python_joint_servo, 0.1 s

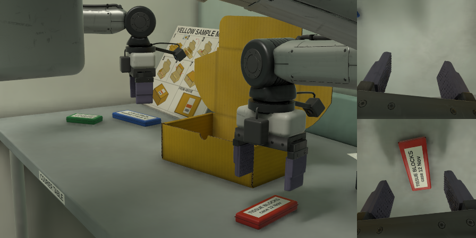R joints 68 31 -93 113 67 -84 72, 416 -81 70, 0 0 -100, 21 -98 0, 81. L joints 47 64 -54 100 72 -89 9, 485 420 110, 0 0 -100, -36 -93 0, 74. Torso joints 357. Base. Camera -137 -636 336, 55 80 -23, 82 -57 0
right.servo_j([1.186, 0.536, -1.623, 1.966, 1.170, -1.474, 1.251])
right.gripper.move(0.081)
left.servo_j([0.816, 1.113, -0.947, 1.741, 1.257, -1.550, 0.165])
left.gripper.move(0.074)
torso.move(0.357)
base.move(0.000, 0.000, 0.000)

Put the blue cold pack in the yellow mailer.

right.servo_j([1.150, 0.530, -1.650, 1.930, 1.127, -1.434, 1.237])
left.servo_j([0.830, 1.112, -0.956, 1.643, 1.265, -1.526, -0.091])
left.gripper.move(0.094)
